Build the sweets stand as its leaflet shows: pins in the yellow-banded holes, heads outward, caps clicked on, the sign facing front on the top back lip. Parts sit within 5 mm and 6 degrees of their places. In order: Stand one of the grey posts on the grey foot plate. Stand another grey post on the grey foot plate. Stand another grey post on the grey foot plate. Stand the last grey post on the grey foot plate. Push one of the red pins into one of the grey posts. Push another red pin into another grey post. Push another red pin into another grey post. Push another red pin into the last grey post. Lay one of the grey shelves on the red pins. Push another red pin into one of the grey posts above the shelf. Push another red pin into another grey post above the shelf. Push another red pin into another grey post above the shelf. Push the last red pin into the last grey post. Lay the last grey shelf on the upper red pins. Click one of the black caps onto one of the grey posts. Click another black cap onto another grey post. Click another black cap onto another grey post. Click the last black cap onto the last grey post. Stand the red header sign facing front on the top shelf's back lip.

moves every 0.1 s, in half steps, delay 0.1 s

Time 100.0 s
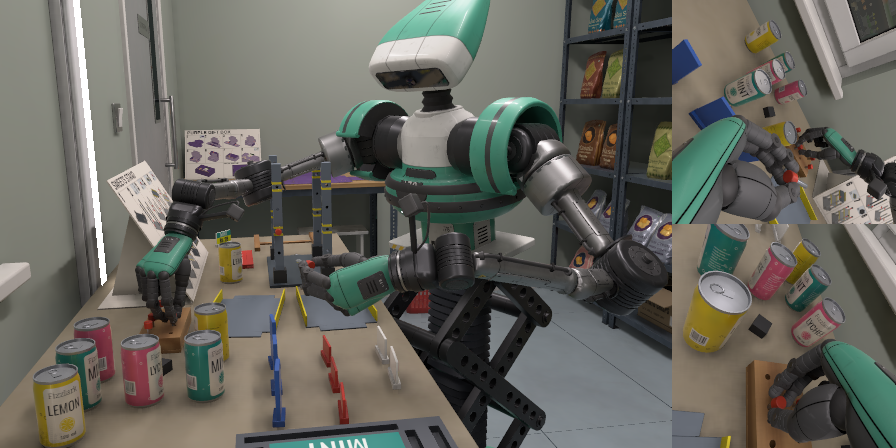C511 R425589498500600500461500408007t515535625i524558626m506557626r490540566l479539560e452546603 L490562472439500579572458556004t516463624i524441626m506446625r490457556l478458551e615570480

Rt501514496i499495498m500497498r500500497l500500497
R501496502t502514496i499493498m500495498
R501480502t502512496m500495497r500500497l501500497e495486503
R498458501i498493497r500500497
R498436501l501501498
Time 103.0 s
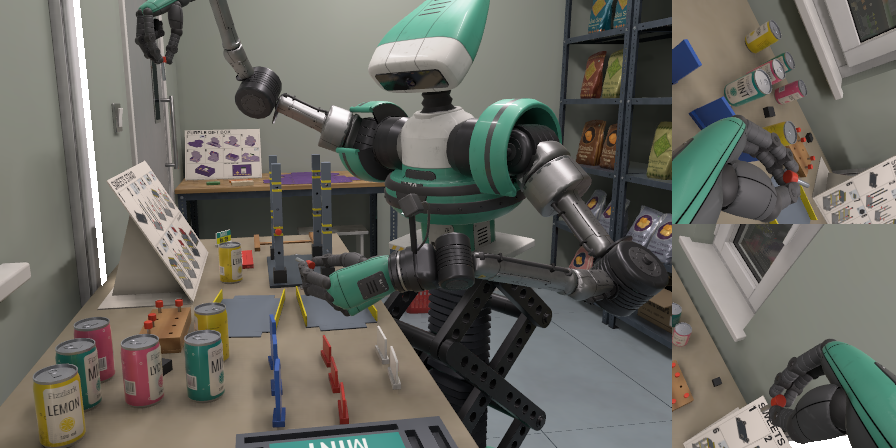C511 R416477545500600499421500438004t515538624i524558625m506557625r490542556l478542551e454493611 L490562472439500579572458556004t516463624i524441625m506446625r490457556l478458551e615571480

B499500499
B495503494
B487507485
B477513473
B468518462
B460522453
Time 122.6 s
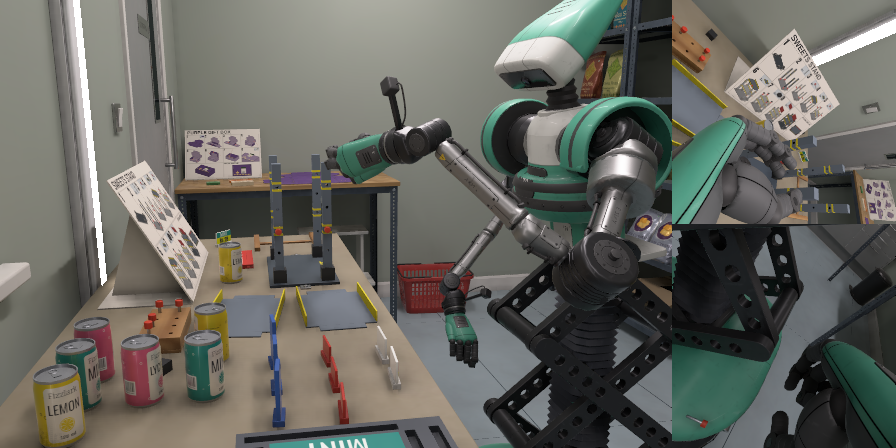C511 R585675626501600501515501401013t517527606i518566608m506543575r490540566l479539560e628571683 L504522540482500598589458516019t515470624i524436626m506436625r490460566l479461560e597564467

R515534524498502501500
R519542530
R520542532
R517538527
R512528521500500503500
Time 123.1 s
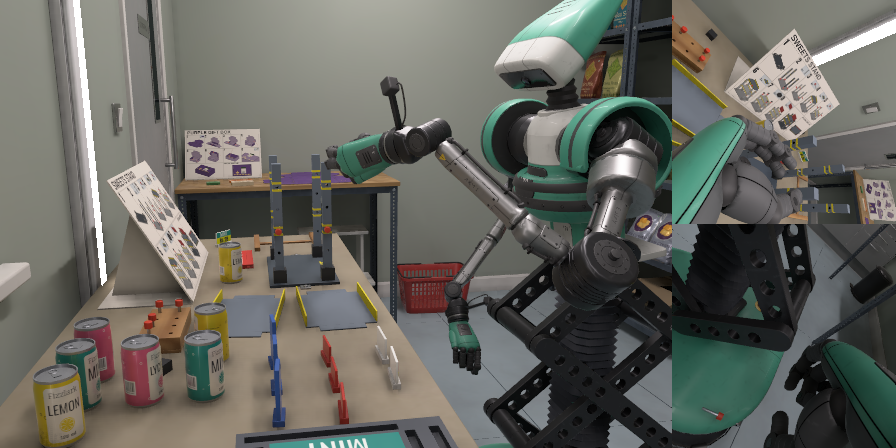C511 R589684632501600500514500401013t517527606i518566608m506543575r490540566l479539560e630573680 L504522540482500598589458516019t515470624i524436626m506436625r490460566l479461560e597564467

R508516511
R503506505500500500500
R501500502
hold
hold
hold
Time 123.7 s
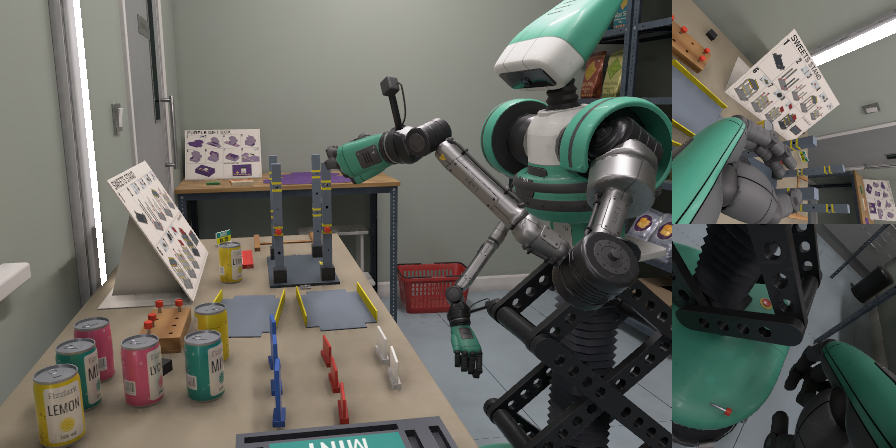C511 R590687634500600500514500401013t517527606i518566608m506543575r490540566l479539560e630574679 L504522540482500598589458516019t515470624i524436626m506436625r490460566l479461560e597564467

R500502500 L500504500
R503512500e504514495 L498516501e498516501
R503528500e504528495 L497532500500500497500e494536502
R504544499500500497500e499542496 L497548500e491554501
R500552500e497548495 L496556498e493562500
R500554500e497548495 L497558500e493564500
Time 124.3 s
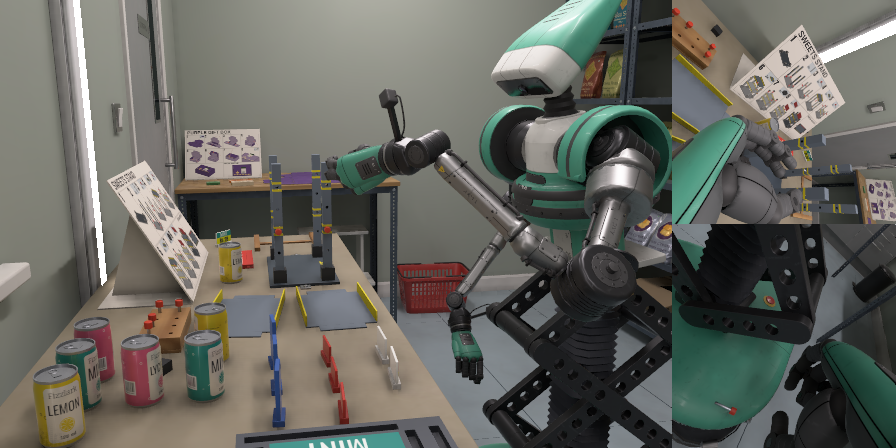C511 R591693634501600500514500401013t517527606i518566608m506543575r490540566l479539560e630580678 L503529540482500598589457517019t515470624i524436626m506436625r490460566l479461560e596571468

R501548502e496544501 L500548500500500500500e490558500
R500544500e496540501 L501542502e489554498
R500542500e497538502 L501540502e488552497
R500542500e497540502 L500542500e488554497
R501540502e496538505 L500540500e487554495
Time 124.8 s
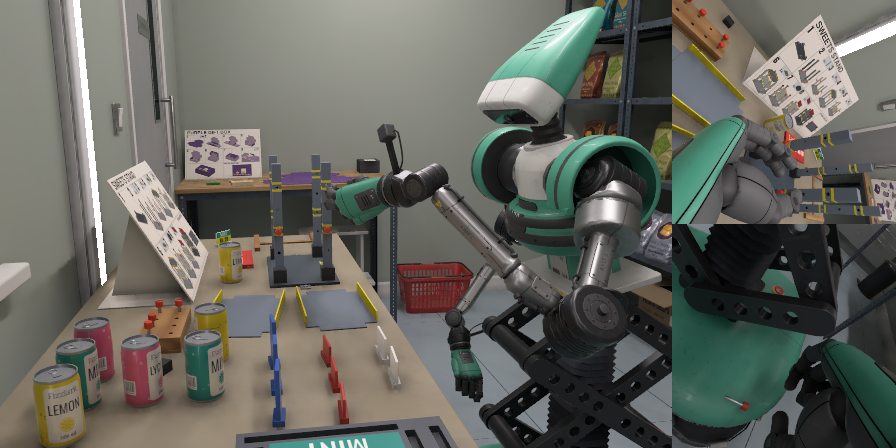C511 R591706634501600500514500401013t517527606i518566608m506543575r490540566l479539560e629592677 L503543540482500598589457517019t515470624i524436626m506436625r490460566l479461560e594586468

R498540501e495538506 L502538499e485554496
R497538500e493538505 L503534500e482554496
R494532499e496534508 L503526500e479550495
R494520499500500503500e497522510 L506512501500500503500e479536495
R494506499 L506500501
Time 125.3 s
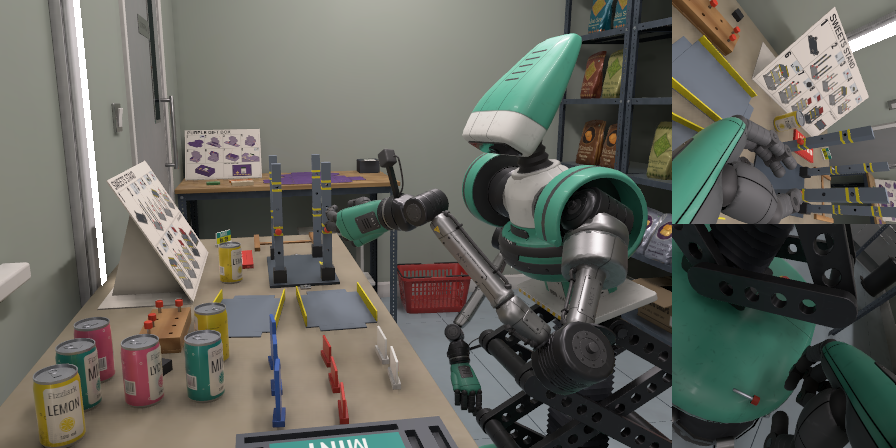C511 R591717634501600500515500401013t517527606i518566608m506543575r490540566l479539560e628602678 L503552540482500598589457517019t515470624i524436626m506436625r490460566l479461560e589600466

R497498500
L503496500
hold
hold
R502522489500498500500
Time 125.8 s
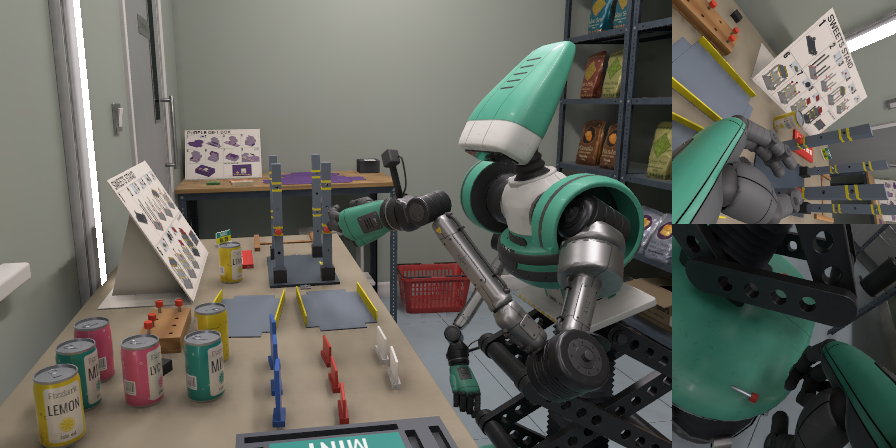C511 R590717634500600500515500401013t517527606i518566608m506543575r490540566l479539560e628602679 L504552540481500598589458517019t515470624i524436626m506436625r490460566l479461560e588602466

R504542478500496500500
R504552470500494500500
R505550472500494500500
R504544478500496500500
R503536488
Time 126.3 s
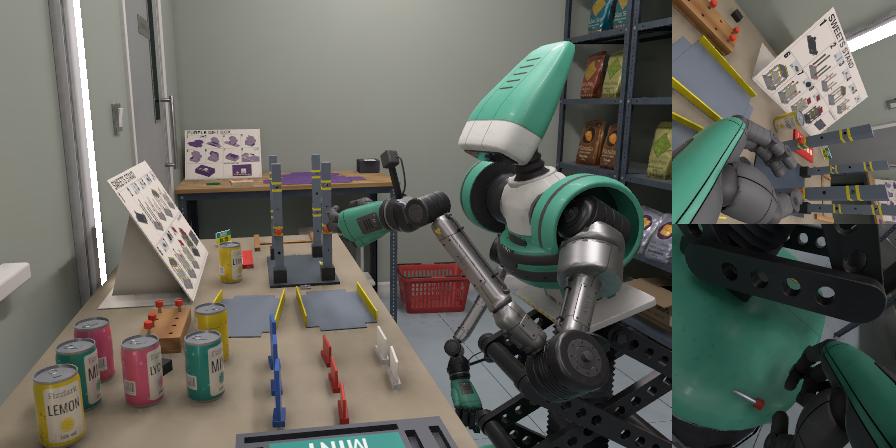C511 R591727629500600500518500402013t517527606i518566608m506543575r490540566l479539560e625611673 L504552540481500598589458517019t515470624i524436626m506436625r490460566l479461560e588602466

R501532494
R500530497500498500500
R502528499
R500524500
R500514500
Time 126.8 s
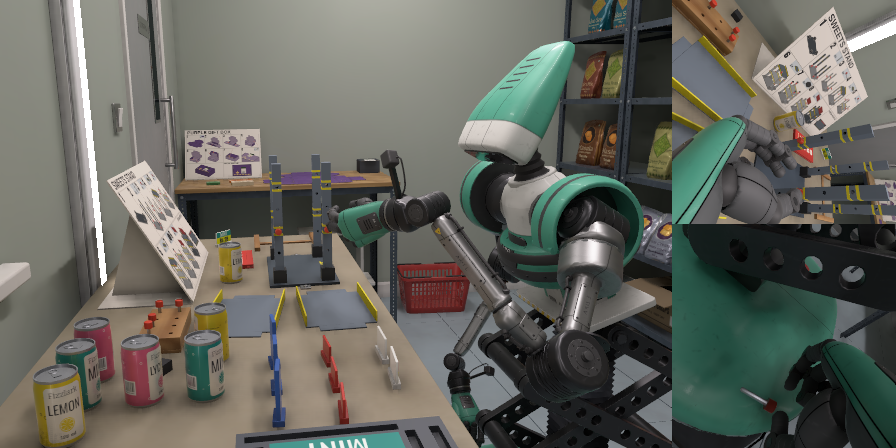C511 R591736627500600500520500402013t517527606i518566608m506543575r490540566l479539560e622617666 L504552540481500598589458517019t515470624i524436626m506436625r490460566l479461560e588602466

hold
hold
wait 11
R500508500
R499516498
R499518498
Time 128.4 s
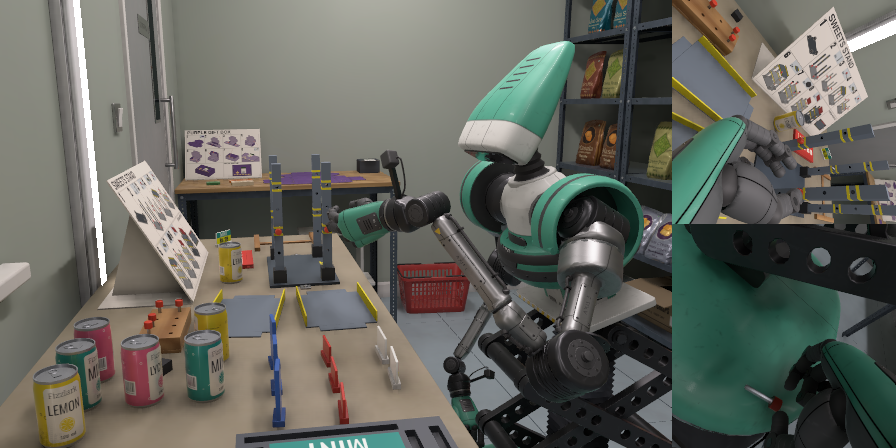C511 R591738627500600500520500402013t517527606i518566608m506543575r490540566l479539560e621618664 L504552540481500598589458517019t515470624i524436626m506436625r490460566l479461560e588602466

R500516500t500503500i500497500
R502512499t500505500i500495500
R500508500
Ri500495500
R501502502t500502500i500495500
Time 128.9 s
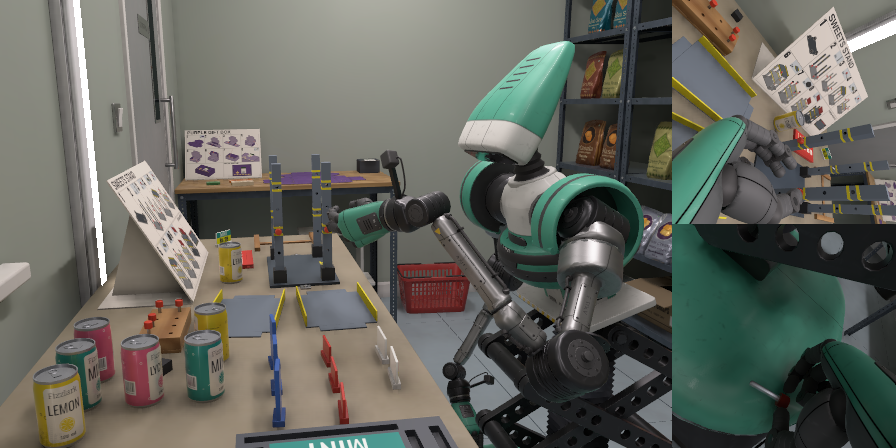C511 R591742627500600500520500402007t517531606i518562608m506543575r490540566l479539560e619620661 L504552540481500598589458517019t515470624i524436626m506436625r490460566l479461560e588602466

Ri500495500
Rt500502500i500495500
Rt500499500i500499500
Rt501502498i501498498m500500498r500500499l500501499
Rt501504498i501496497m500500497r500500497l500500497
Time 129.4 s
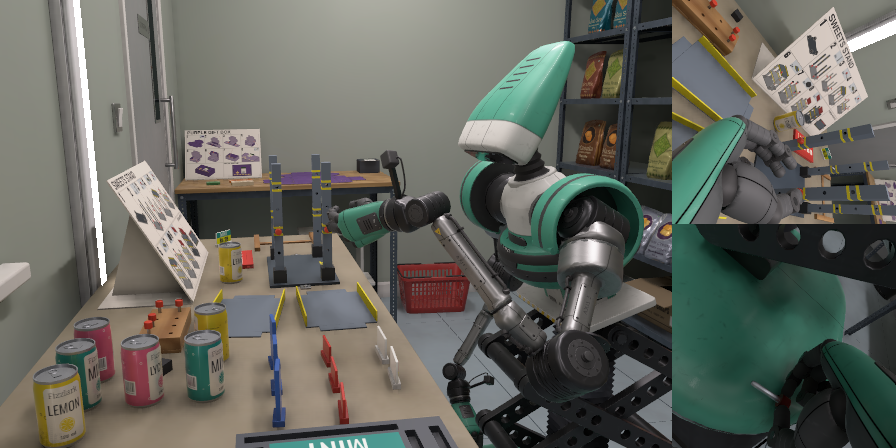C511 R591742627500600500519500402003t517533607i518558609m506543575r490540566l479539560e619621661 L504552540481500598589458517019t515470624i524436626m506436625r490460566l479461560e588602466

Ri501497498m500500497
Rt500504498i500495498m500500497r500500497l501500497
Rm500500497r500500497
Ri501495498m500500497l501501498
Rm500500497r500500497l500500498
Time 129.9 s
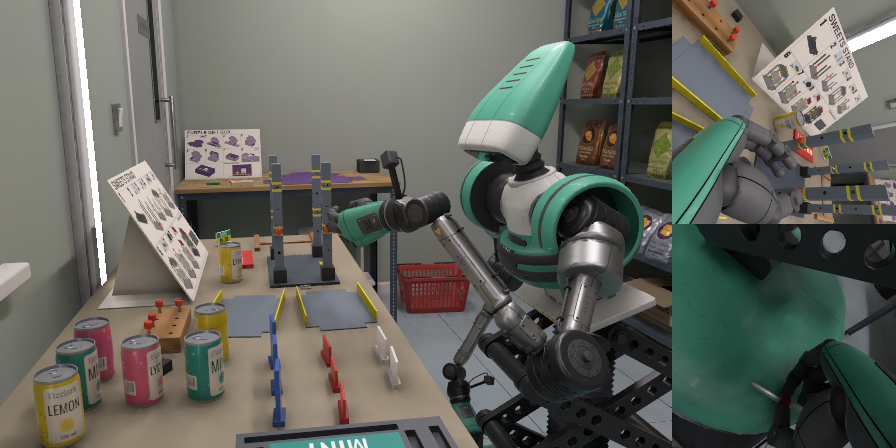C511 R591742627500600500519500402001t518534606i518557608m506544570r490540562l479539556e619621661 L504552540481500598589458517019t515470624i524436626m506436625r490460566l479461560e588602466

hold
R500496500m500500497r500501497l500500498
R500492500
R500492500m500500497r500501498l500501498
R500492500
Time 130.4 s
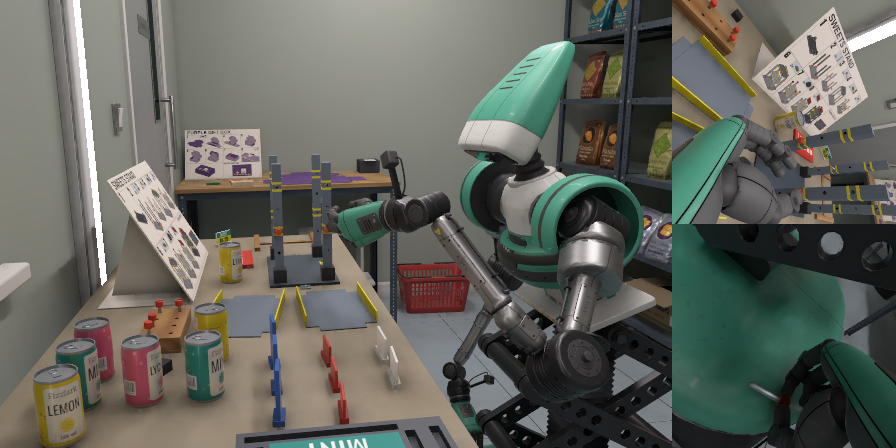C511 R591741627500600500519500402001t518534606i519557608m506544566r490541558l479540553e620620662 L504552540481500598589458517019t515470624i524436626m506436625r490460566l479461560e588602466

R500490500
R500490500m500501499r499501499l500501499
R500492500
R500492500
hold
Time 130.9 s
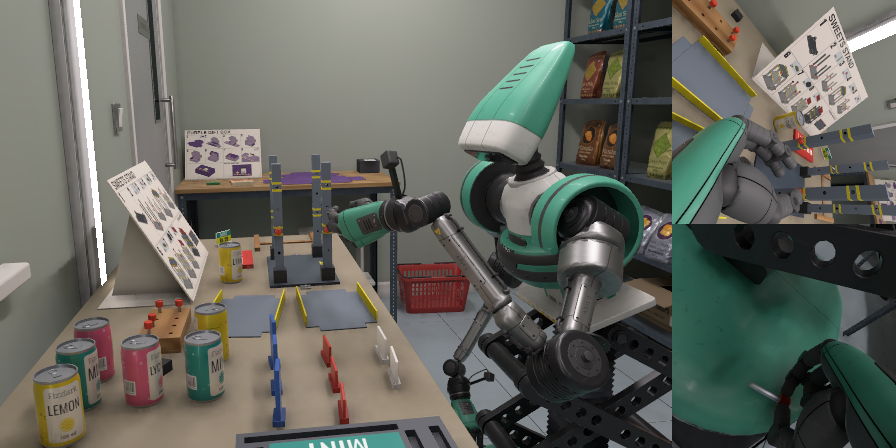C511 R591739627500600500519500402002t518534606i519557608m506544563r490542556l478541551e621619663 L504552540481500598589458517019t515470624i524436626m506436625r490460566l479461560e588602466

hold
hold
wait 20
R495484503
R489468508
R485460513
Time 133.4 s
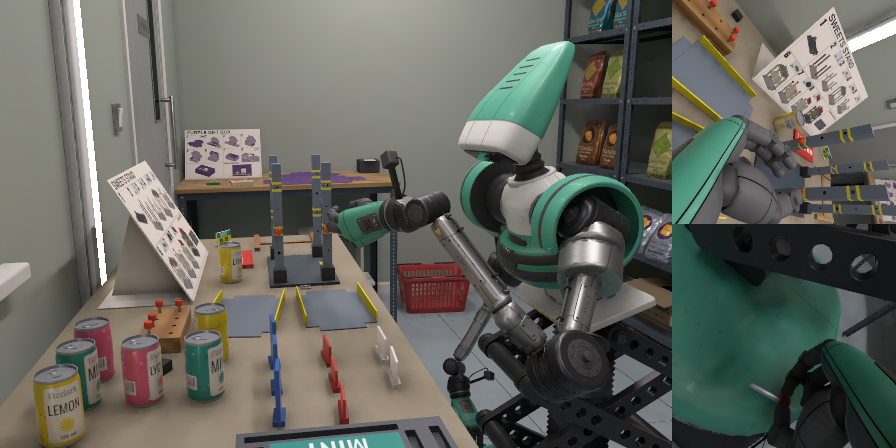C511 R591738627500600500519500402002t518534606i519557608m506545563r490542556l478541551e621618665 L504552540481500598589458517019t515470624i524436626m506436625r490460566l479461560e588602466

R485458513
R482452516
R480448517
R482454516
R487464512
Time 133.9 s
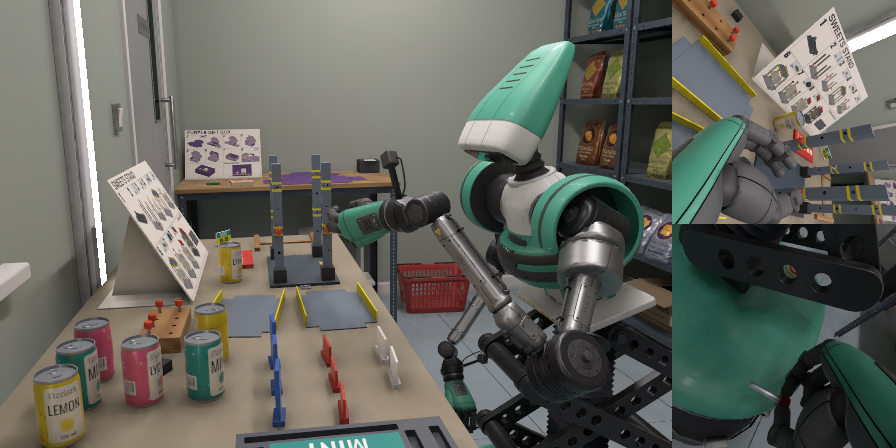C511 R586726631500600500520500402002t518534606i519557608m506545563r490542556l478541551e623611674 L504552540481500598589458517019t515470624i524436626m506436625r490460566l479461560e588602466

R495480506
hold
R500500500
hold
Rt501503499i501494497r500501500l500501500 L500498500
R499490498e501492502 L503488500e501492502
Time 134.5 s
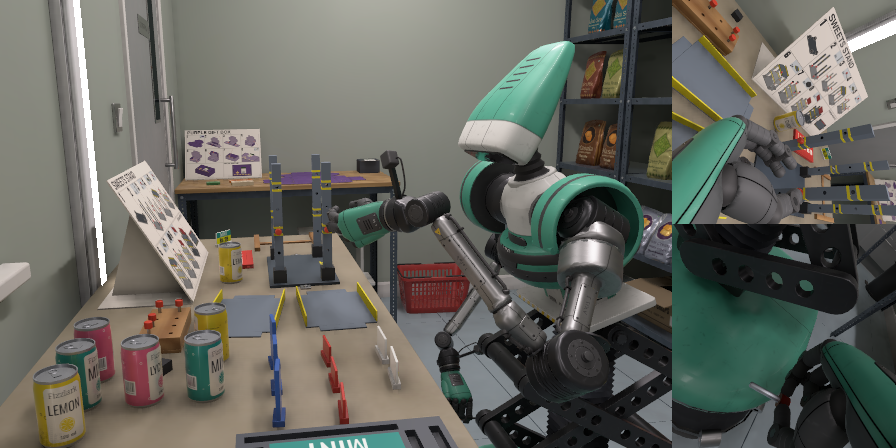C511 R584721633500600500519500402002t518534606i519557608m506545563r490542556l478541551e623608677 L504552540481500598589458517019t515470624i524436626m506436625r490460566l479461560e588602466

R496476498501500502500e503478500 L506472501501500502500e505476504
R494460499500500503500e506466498 L506454501500500503500e509456506
R497450500e509456499 L506444501e509446509
R500448500e509454499 L503444500e509444509
R501452502e508456497 L500452500e511448509
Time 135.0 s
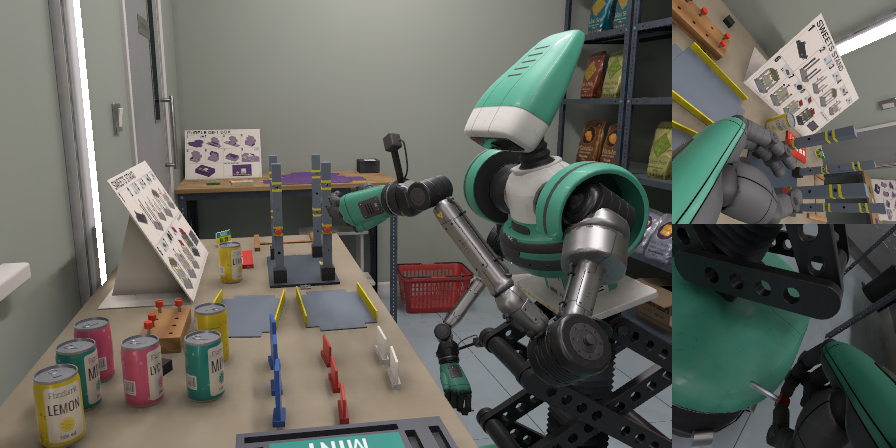C511 R583713632499600500519500402002t518534606i519557608m506545563r490543556l478542551e624601677 L505543540482500598590459517019t515470624i524436626m506436625r490460566l479461560e589594467

R500456500e507460495 L497460500e514450510
R500456500e507460495 L497458500500500500500e513450508
R500458500e505462494 L500460500e513452508
R503460500e505462494 L500460500e511454509
R503460500e505462494 L499462498e511454509
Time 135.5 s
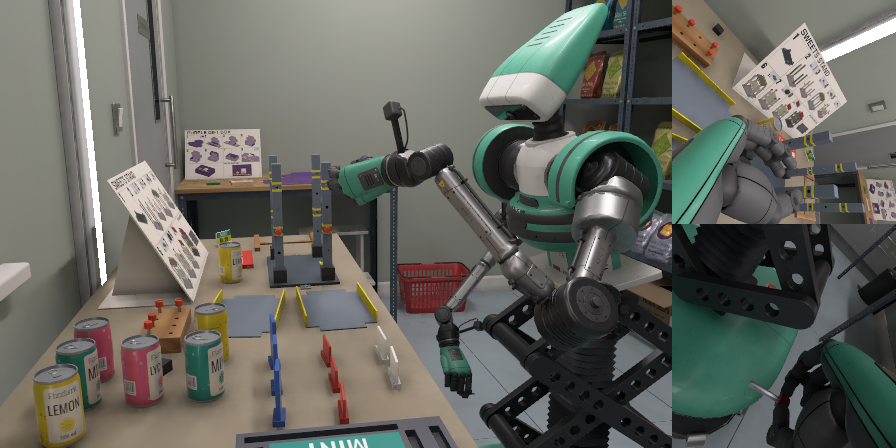C511 R583701632499600500519500402002t518534606i519557608m506545563r490543556l478542551e626590676 L505531540482500598590459517019t515470624i524436626m506436625r490460566l479461560e592580469

R504460499e505462494 L497462500e511454509
R504462499502500499500e506464491 L497468500500500497500e511456509
R503472500e502470486 L497476500e515462511
R504486502500500497500e501484487 L497492500e511480509
Re501496494
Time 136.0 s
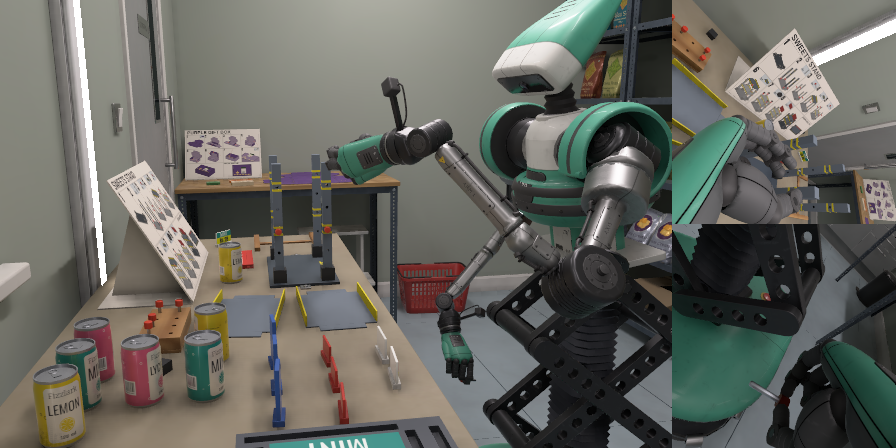C511 R584691632499600500519500402002t518534606i519557608m506545563r490543556l478542551e627581674 L504522540482500598589458516019t515470624i524436626m506436625r490460566l479461560e595569472

L497504500
R497498500
hold
hold
R485478493500504500500 L503498493496502501500
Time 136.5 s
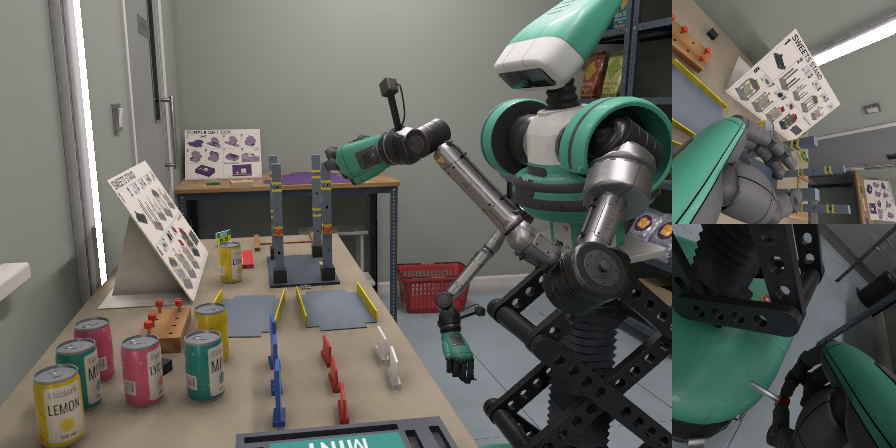C511 R584691632500600500519500402002t518534606i519557608m506545563r490543556l478542551e627580673 L503523540482500598589458517019t515470624i524436626m506436625r490460566l479461560e595568472

R463452480500508500500 L502502486488504501500
R445430468500512500500 L501504477481506504500
R439420463500514500500 L502506472476508505500
R435414460498516501500 L504508468473510504500
R434414459498516501500 L504508468472512505500
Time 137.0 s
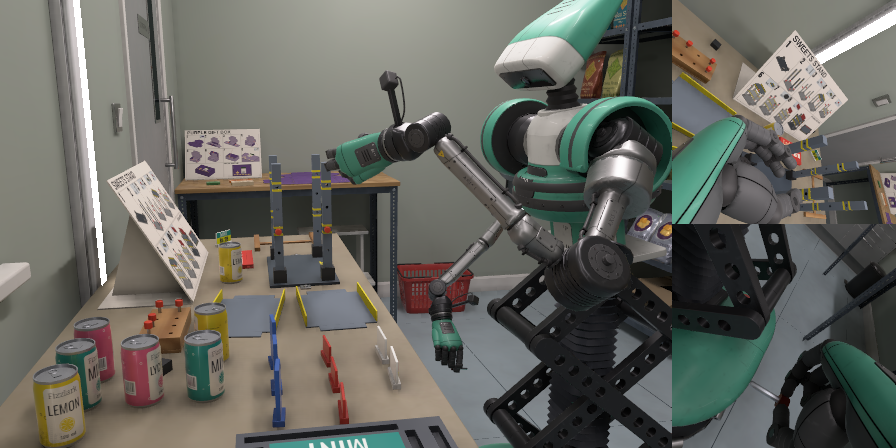C511 R574678627500600500512500401002t518534606i519557608m506545563r490543556l478542551e626577677 L504524535486511598591462518019t515470624i524436626m506436625r490460566l479461560e595565470

R437412459500516500500 L504508468472512505500
R440410457500518500500 L504508468472510505500
R443408455500518500500 L504508468472510505500
R449408453500518500500 L504506468472510505500
R452406450500518500500 L504508470472510505500
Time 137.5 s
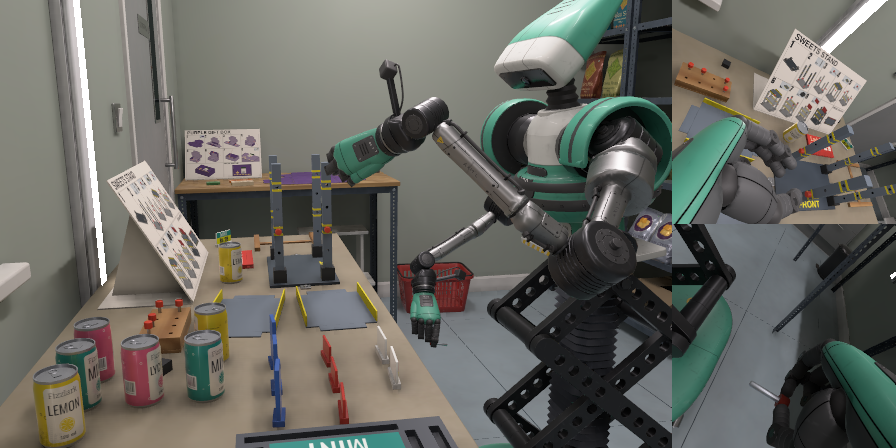C511 R558655615500600500496500400002t518534606i519557608m506545563r490543556l478542551e622576679 L505528527494535593594471517019t515470624i524436626m506436625r490460566l479461560e594559465

R458406449499518498500 L504510470470510506500
R463404445497518500500e480518482 L505508469470510506500
R468402444498520501500e478522476 L504508468472510505500
R472402444500520500500e470522472 L505508469472510505500
R478402442500518500500e462524468 L504510470472510505500
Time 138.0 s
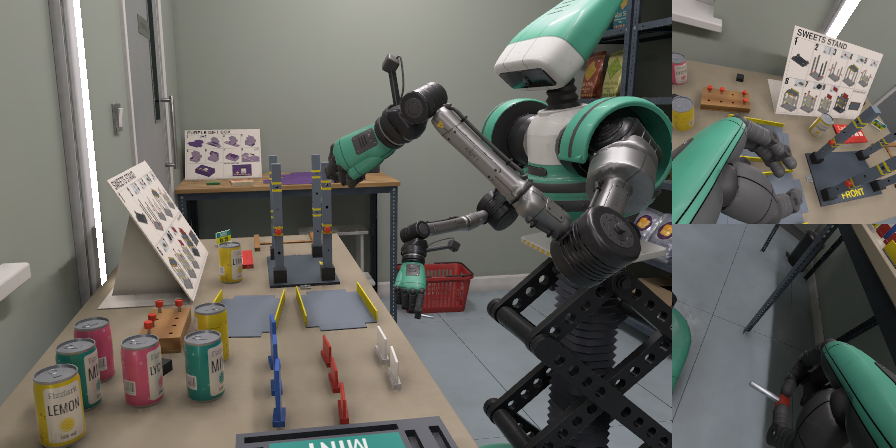C511 R547631602499600500479500402002t518534606i519557608m506545563r490543556l478542551e616579676 L506531518500558581597480514019t515470624i524436626m506436625r490460566l479461560e594553462

R481402440500518500500 L504508470472510505500
R486404439500520500500 L504510470471510504500
R486402439499520498500 L504508470472510505500
R489402439499520498500 L504510470472510505500
R485404437500520500500 L506512471472510505500
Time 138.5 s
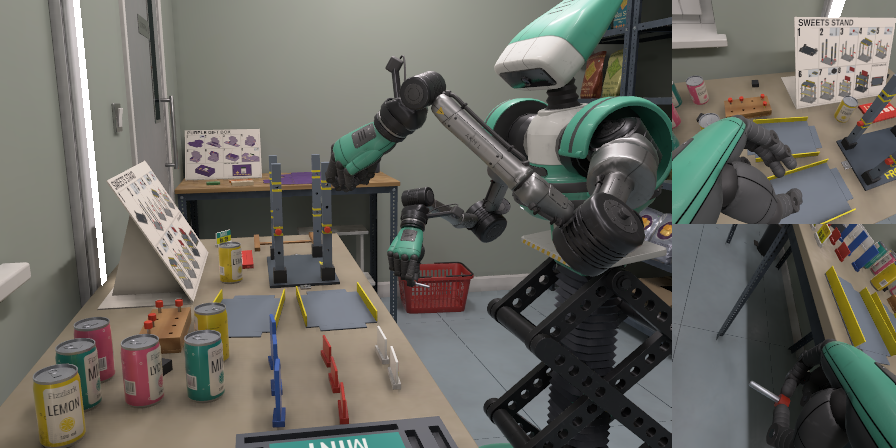C511 R542605586500600500462500407002t518534606i519557608m506545563r490543556l478542551e603586666 L507534509504577564599488509019t515470624i524436626m506436625r490460566l479461560e594548460

R478406435498522501500e418512416 L506510471472510505500
R466416431498526501500e414504404 L506510471472512505500
R451428427499532498500 L505510472472510505500
R435446426500536500500 L504510470472510505500
R423464427500538500500e422462428 L505510472472510505500
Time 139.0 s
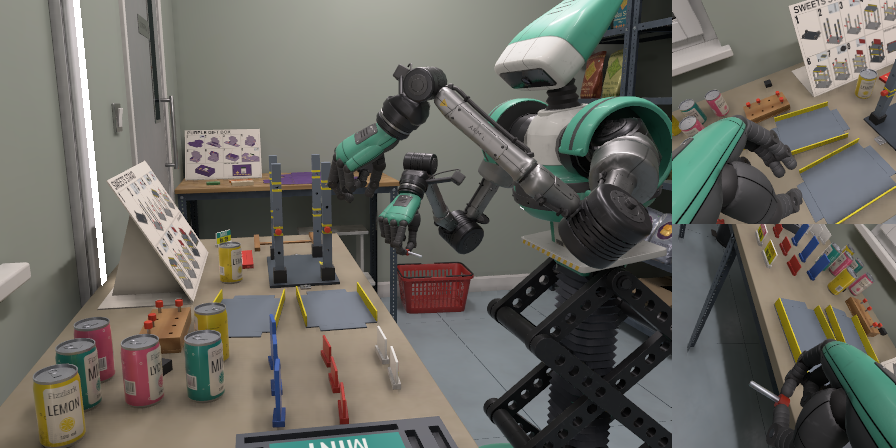C511 R534583568500600500442500418002t518534606i519557608m506545563r490543556l478542551e581587644 L509538501505591542600494502019t515470624i524436626m506436625r490460566l479461560e595544458

R416480427500540500500e419446455 L505512472472510505500
R408490430498540501500e417434470 L505510472472510505500
R409504437498538501500t499504498e426432479 L506512474473510504500
R413516447498532501500e438434483 L506512474473510504500
R422530463498522501500e462454485 L505510477476508505500
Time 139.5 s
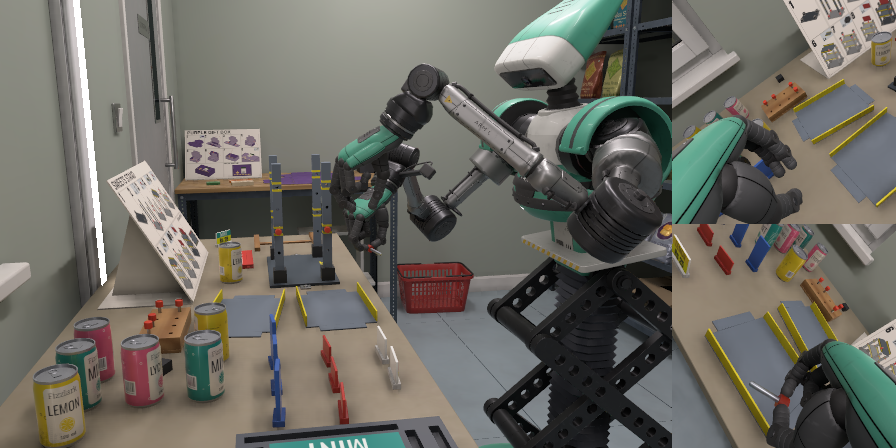C511 R512577550500600501417500444002t518534606i519557608m506545563r490543556l478542551e560573630 L510541492503598517600498494019t515470624i524436626m506436625r490460566l479461560e597542456

R434544476498514501500e485480486 L504506482481508504500
R449550487 L503504488485506503500
R459546495 L502504489490504503500
R474530499 L503502493494502502500
R490514500
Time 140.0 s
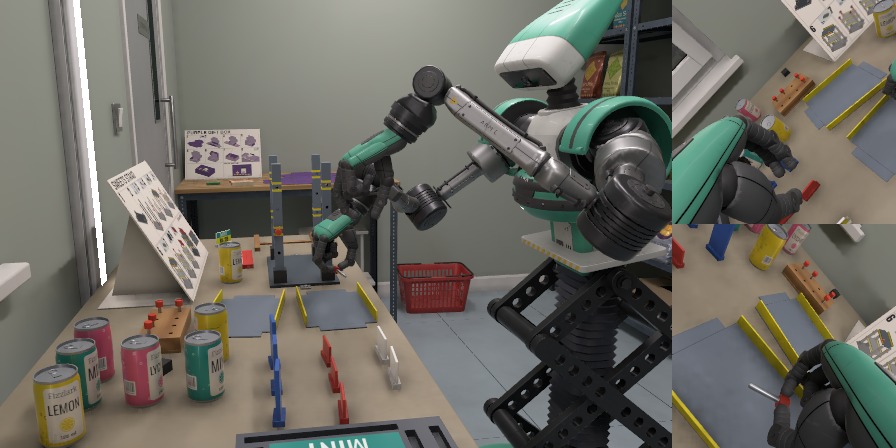C511 R496587543500600501411500454002t518534606i519557608m506545563r490543556l478542551e554567626 L511544487500600501599500488019t515470624i524436626m506436625r490460566l479461560e600541454

hold
hold
L500500500
hold
R502502499500506500500
R504512492500520500500
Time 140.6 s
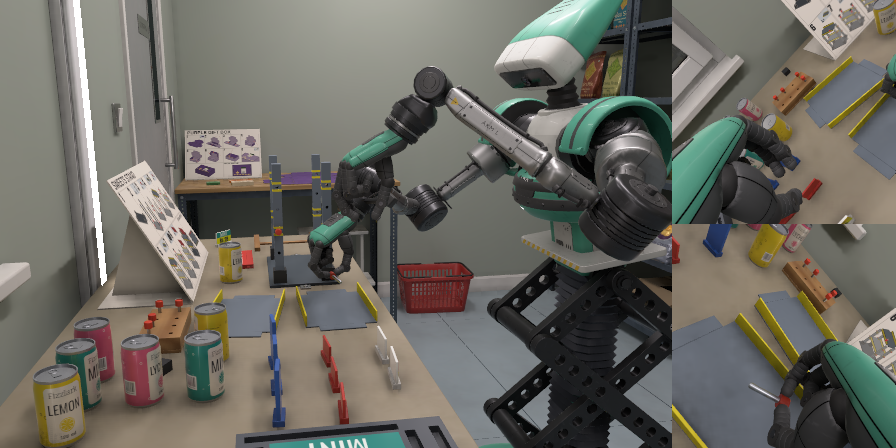C511 R495589543499600500411500454002t518534606i519557608m506545563r490543556l478542551e555567626 L511544486500600500599500487019t515470624i524436626m506436625r490460566l479461560e600541454

R507524485500534500500
R507530483500540500500
R507528483500538500500
R506528488500528500500
R503526493500516500500
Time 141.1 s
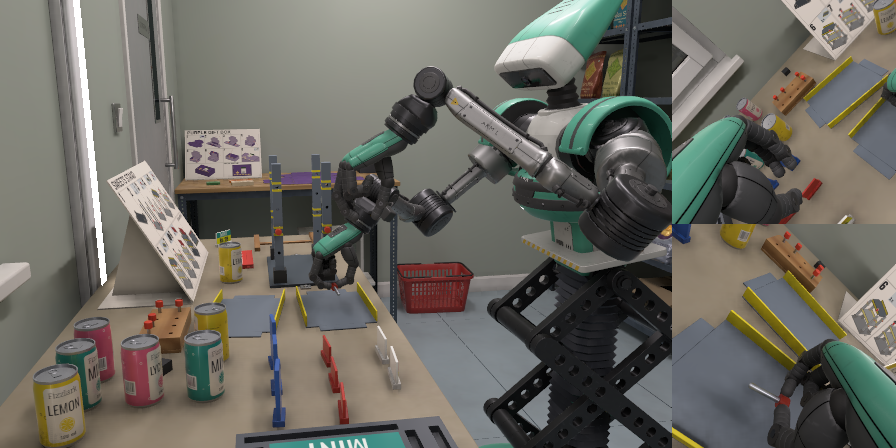C511 R496595540500600500402500479002t518534606i519557608m506545563r490543556l478542551e557569619 L511544486500600500599500487019t515470624i524436626m506436625r490460566l479461560e600541454

R502524499
R500520500500502500500t500502499i500497498
R500516500t500501500i500499500
R500510500t500499500i500501500
Rt500498500i500501500
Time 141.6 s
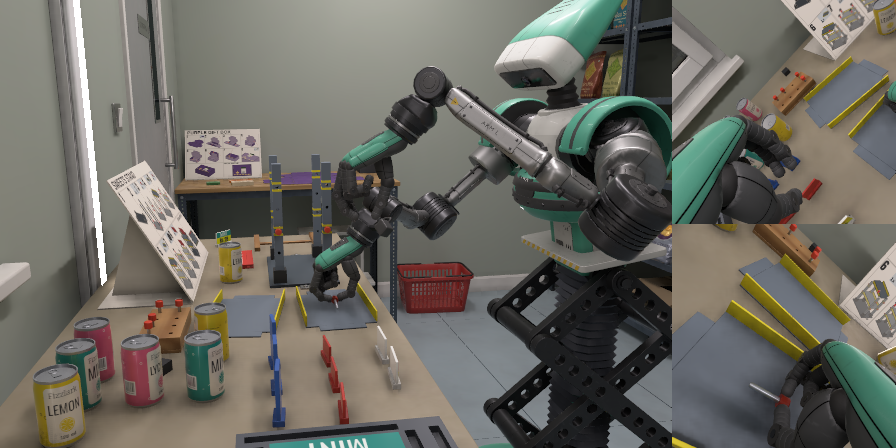C511 R496601539500600500401500487002t517534606i519557608m506545563r490543556l478542551e559571617 L511544486500600500599500487019t515470624i524436626m506436625r490460566l479461560e600541454

Rt500497500i500502500
R500500500t500497500i500503500
Rt500494500i499508499m500499504r500498502l500499501
Ri499508499m500499507r500499504l501498504
R500494500t500497500m500499507r500499503l501497504
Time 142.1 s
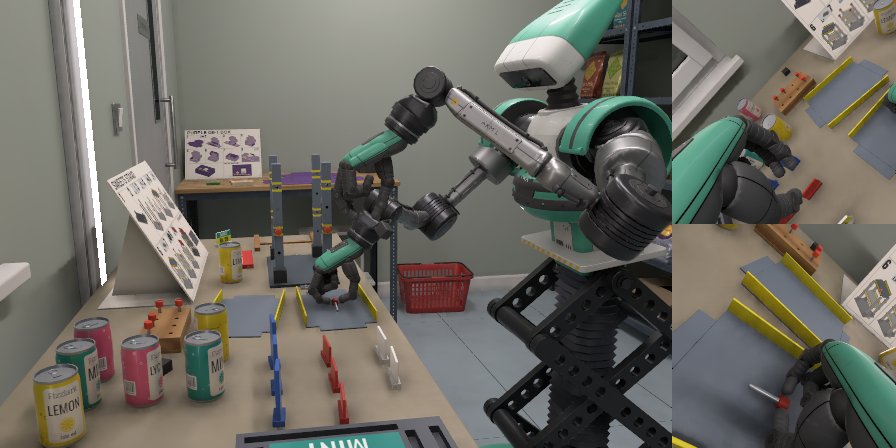C511 R496601539500600500401500487009t517529607i518562608m506544564r490542557l478542551e559571617 L511544486500600500599500487019t515470624i524436626m506436625r490460566l479461560e600541454

R501480502m500500506r500499506l500499504
R503464500m500500504l500500503
R502454499r500500504l501500503
R500452500m500500502r500500502l501500502
R500454500r500500502
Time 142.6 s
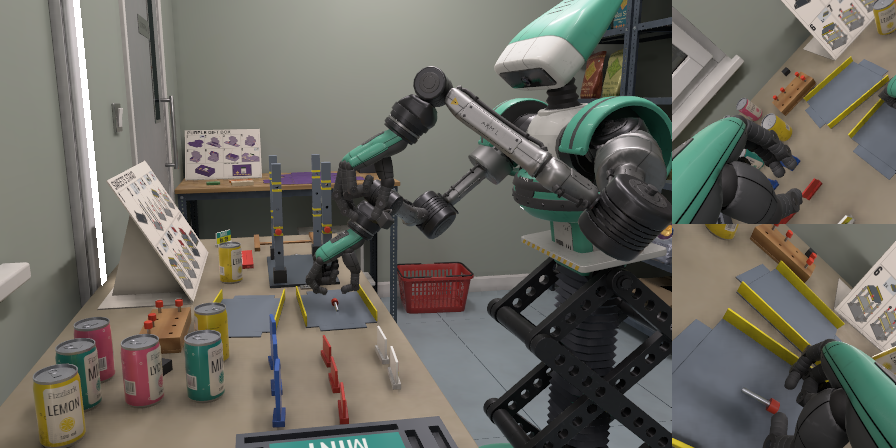C511 R496595539499600500401499487014t518526607i518568608m506543573r490540564l478540557e558570616 L511544486500600500599500487019t515470624i524436626m506436625r490460566l479461560e600541454

R500460500l500500501e487484499
R500478500
R501494502
Rl501500501
hold
Lt500501500i500499500
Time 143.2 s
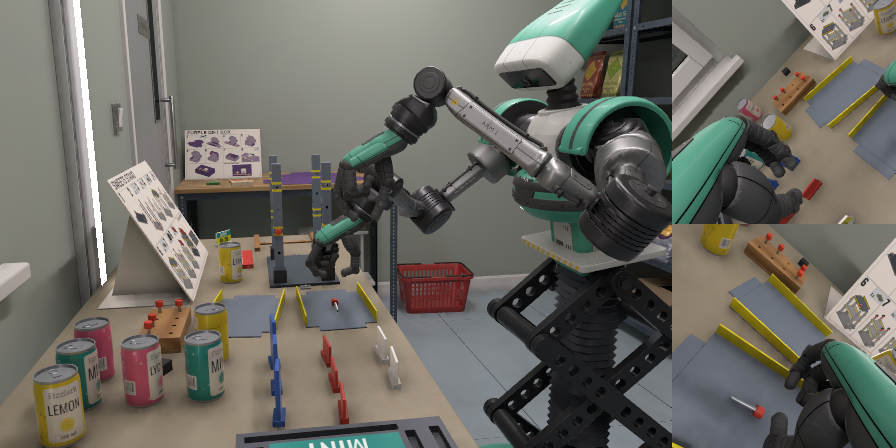C511 R496587539500600500401500487014t518526607i518568608m506543574r490540566l479539560e556567616 L511544486500600500599500487019t515470624i524436626m506436625r490460566l479461560e600541454

Lt500507502i500491502m500504497
Lt499520502i497477502m499517482
Lt500532500i494467499m499521463
Lt500533497i494470496m500512459
Lt500523497i494482496m501501472
Lm501499487
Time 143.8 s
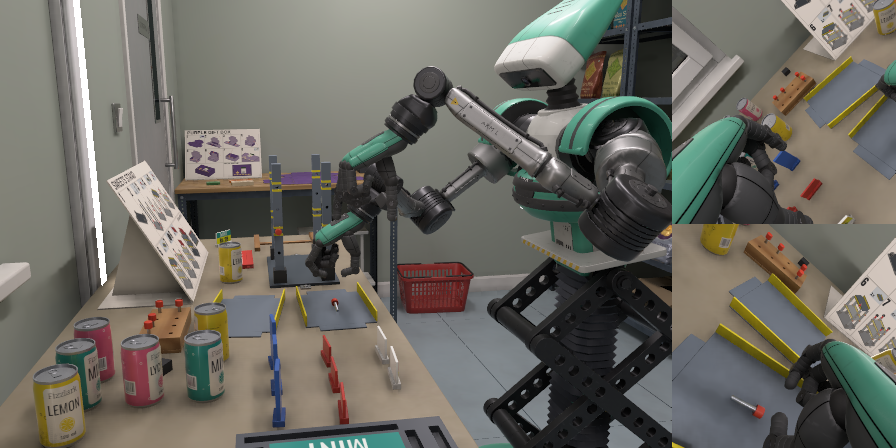C511 R496588539500600500401500487014t518526607i518568608m506543574r490540566l479539560e556567616 L511544486500600500599500487056t515501625i518402626m505457588r490460566l479461560e600541454

Lm501500495
hold
R506496508496502498500 L499504506t500491501i500503501
R523488528485508493500e505514538 L495518521500496500500t500486502i500509502
R542480551475514489500e503518574 L491536536500494500500t500486499i500511501
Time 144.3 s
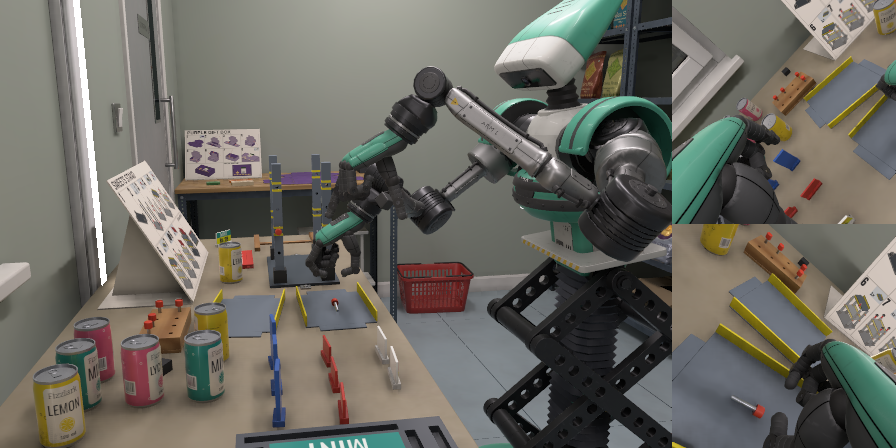C511 R497587540500600499401500487014t518526607i518568608m506543574r490540566l479539560e556567616 L511544486500600500599500487069t515510623i515395624m506456575r490460566l479461560e600541454

R557476570465518486500e509518599 L488548548500492500500t500488494i500512499
R566474578460520482500e528530601 L485554555500490500500t500488486i500511492
R569472579459522480500e547540590 L485558558500488500500t501489485i500512485
R563472578460522479500 L485560558500488500500t501491489i501511485
R552472576460522479500 L483558556500490500500t502489494i502510490
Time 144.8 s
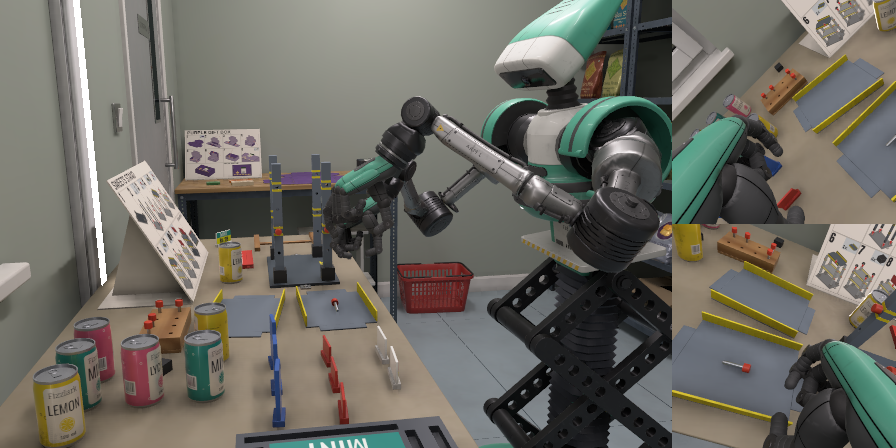C511 R511581555509594468401510502014t518526607i518568608m506543574r490540566l479539560e562574639 L507557499500600500600500495035t515487612i515417617m506456575r490460566l479461560e597546458

R539474575459520480500 L483558556500490500500t502488498i502510497
R522474573459520480500 L485558558500490500500t501489499i501510499
R507474571459522480500 L485558558500490500500t500498500i500501500
R494474568459522480500 L483560556500490500500t499503499i500501499m500501498r500500499l500500498
R485476565460522482500 L483560556500490500500t499506500i500504500m500501500r500500501l500500499
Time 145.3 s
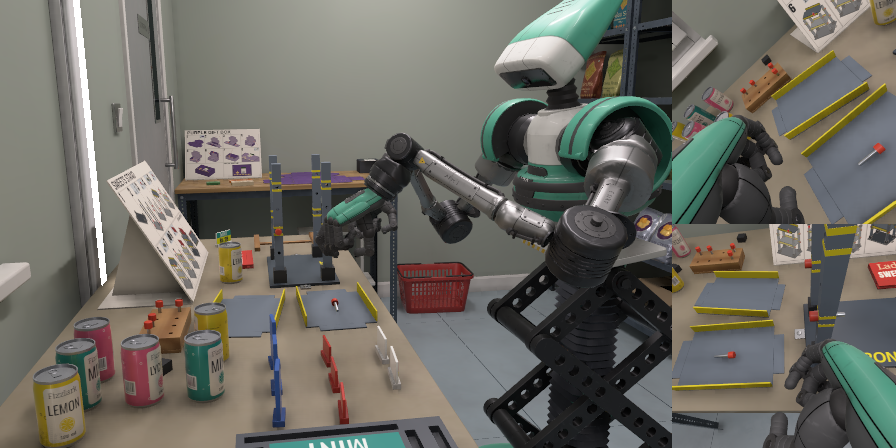C511 R520573573514574434406530513014t518526607i518568608m506543574r490540566l479539560e579583655 L503572514501600500600499505013t517472606i517431608m506456575r490460566l479461560e590554465

R475476562460522482500 L483558556500490503500t500499500r500500501
R470476561462520481500 L485556555500490503500i501504500m500500501l500500501
R469478556463520482500 L488552548500490500500t501496500i500502500
R472482550468518486500 L489544540500492500500t501496500
R478486538475514489500 L492532530500494500500
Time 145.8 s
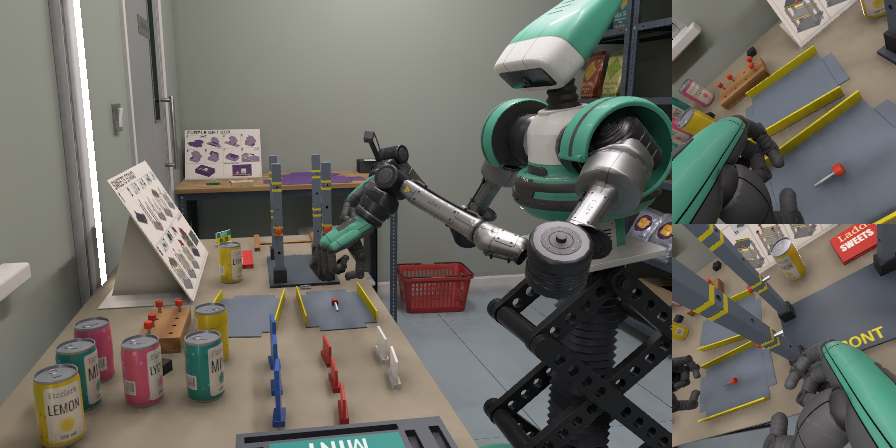C511 R514566588509543410415551516014t518526607i518568608m506543574r490540566l479539560e591587657 L499587528500600500599500514012t517473606i518435608m507457574r490460567l479461560e585562475

R486490525483508493500 L495520521500496500500t500499499i500503499m500500499r500500499l500500499
R493494510492504496500 L500508510t500501500i500501500m500499500l501500500
L501502502t500501500
Lt500497499i500502499m500500499r500500499l500500499
Lt500499500i500499500m499500500r499500500l500499500
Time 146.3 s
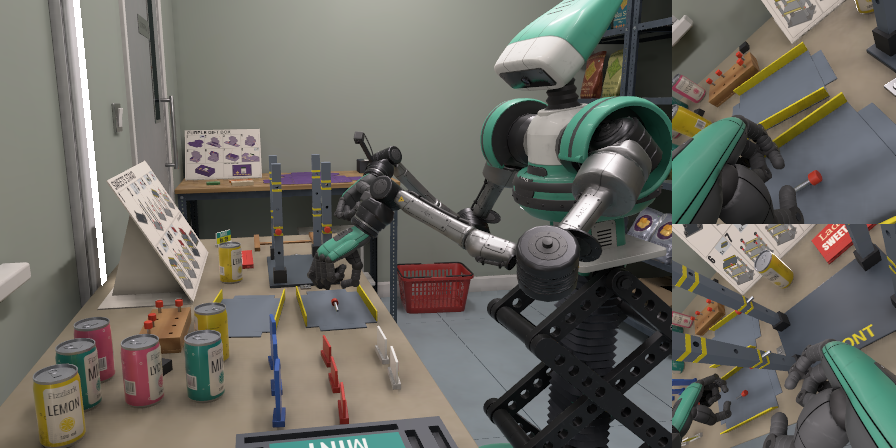C511 R510563594504530405420558515014t518526607i518568608m506543574r490540566l479539560e592588656 L498592533500600500599500517010t518471606i518437608m507456574r490460566l479461559e583564479

L502506499i500500501l500500501
L501522494t500500501i500499501m500500501r500500501l500500501
L503536490501502502500e516504488
L503538490t500499500
L503530493
